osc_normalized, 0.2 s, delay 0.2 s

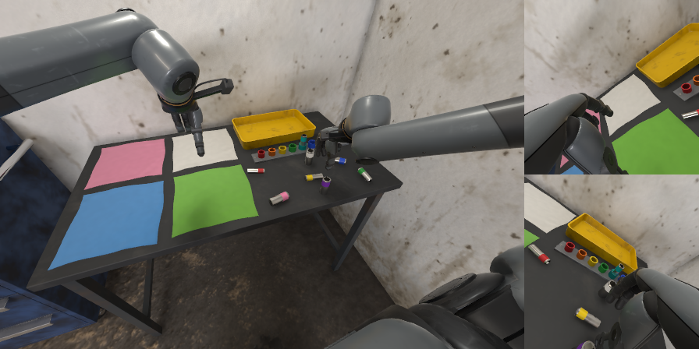R 511 -399 921, 2 -1 -100, 96 -26 2, 46, tips 16 15 124, 26 78 125, 6 78 125, -13 40 67. L 605 -48 1024, 0 0 -100, -100 0 0, 71, tips 17 13 122, 29 -105 124, 6 -44 75, -13 -40 67. Base. Camera 128 -31 1310, 68 -28 -68, -38 -92 0

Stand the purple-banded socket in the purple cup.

[-0.033, 0.005, -0.151, 0.000, 0.003, -0.007, 0.04, 0.000, 0.000, 0.000, 0.000, 0.000, 0.000, 0.000, 0.000, 0.000, 0.000, 0.000, 0.000, 0.000, 0.000, 0.000, 0.000, 0.000, 0.000, -0.48, 0.000, 0.000, 0.000, 0.000, 0.000, 0.000, 0.000, 0.000, 0.000, 0.000, 0.000, 0.000, 0.000, 0.000, 0.000]
